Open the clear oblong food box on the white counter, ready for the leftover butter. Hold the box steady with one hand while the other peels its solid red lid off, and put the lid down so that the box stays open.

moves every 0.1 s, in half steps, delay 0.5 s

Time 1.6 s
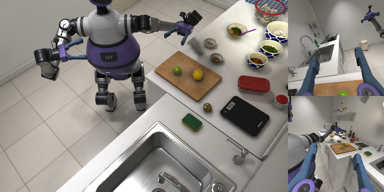C554 R410694470595507531530516406100e332757489 L528702488436507424424506565100e559758584

hold
L507502496503496501500
L520506491504488503500
L534512484505478502500
L546514480508472502500
L554518478509468504500
L557518476510466506500
L557518476509466504500
L556520477511464503500
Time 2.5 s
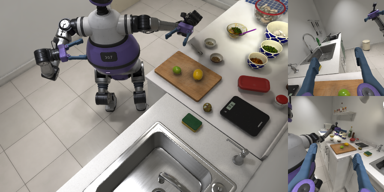C554 R410694470595507531530516406100e332757489 L531703487441508420420504560100e559758585

L557520476512464505500e502490508
L557520476509464504500e503496494
L557520476509464504500e505500488
L557520479512464505500e508492489
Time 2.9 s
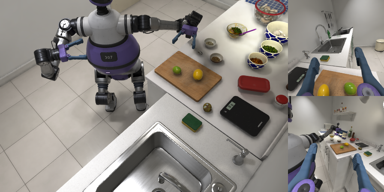C554 R410694470595507531530516406100e332757489 L543707481461513409408497539100e558756588

L557522479512464505500e510484490
L557524479511466503500e511490483
L557522479511466503500e512492475
L557520479509464504500
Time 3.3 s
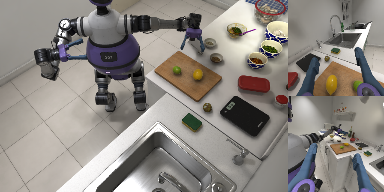C554 R410694470595507531530516406100e332757489 L556712476487519403401492512100e558754590

L558522480509464504500
L558524480512464505500
L555524480512464505500
L555524480511464503500
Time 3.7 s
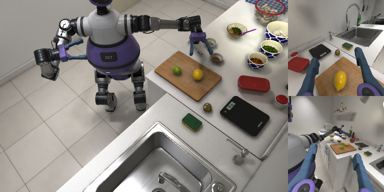C554 R410694470595507531530516406100e332757489 L569716471512527405402489485100e560752587

L554526482511466503500
L554528482512466505500e514474458
L554528482512464505500
L552526483509464504500
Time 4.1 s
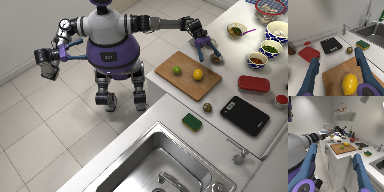C554 R410694470595507531530516406100e332757489 L582721466536536414410487457100e564747581

L551528484509466504500
L551530484511466503500
L550530482511464503500
L548532483512464505500
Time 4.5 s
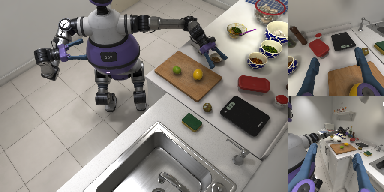C554 R410694470595507531530516406100e332757489 L594727462556544430425489434100e567741573

L547536486512466505500
L547542486509468504500
L541544487506474503500
L534544491505484502500e492470464
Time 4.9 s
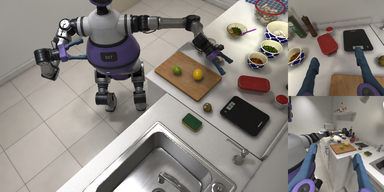C554 R410694470595507531529516406100e332757489 L606734458571551451446493416100e569732563

L520532496503492501500e495478478
L508512498
hold
hold
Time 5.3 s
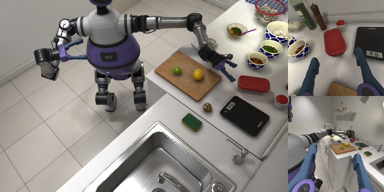C554 R410694470595507531530516406100e332757489 L617742455579556474470498405100e569721550

L502504499
L512518496
L521536493
L532550487e493486479
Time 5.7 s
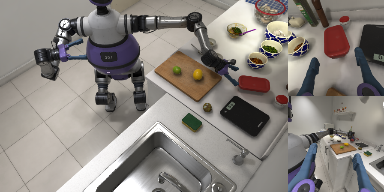C554 R410694470595507531530516406100e332757489 L621748454580557480476500403100e568716544

L536556487e490478469
L535552488e489482467
L529544491e490488469
L524534494e491492475
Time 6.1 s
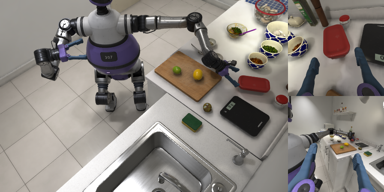C554 R410694470595507531530516406100e332757489 L623751453580557480476500403100e568716544

L516524496e492494481
L508512498
hold
hold
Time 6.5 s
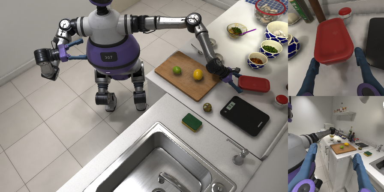C554 R410694470595507531530516406100e332757489 L630762450580557480476500403100e566713537

L500500500500500500460
L500500500500500500460
L499500498500500500460
L500500500500500500467
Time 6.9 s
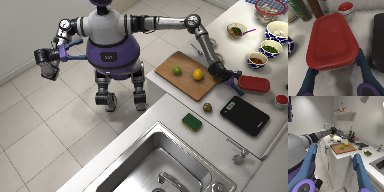C554 R410694470595507531530516406100e332757489 L633767450580557480475500403100e564711533

hold
L500500500
hold
hold
L498480501
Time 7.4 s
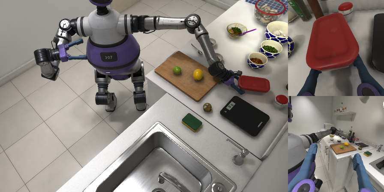C554 R410694470595507531530516406100e332757489 L633767450580557480476500403076e564711533

L496456502
L490430503
L481416503
L464414508
L444420514
L424438516
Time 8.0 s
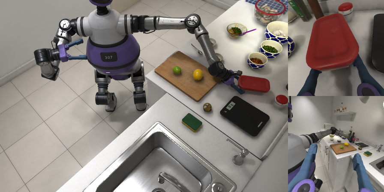C554 R410694470595507531530516406100e332757489 L633765450580557480475500403076e564711534

L409460517e508512528
L402476516
L398486514500502500500
L398494509500512500500
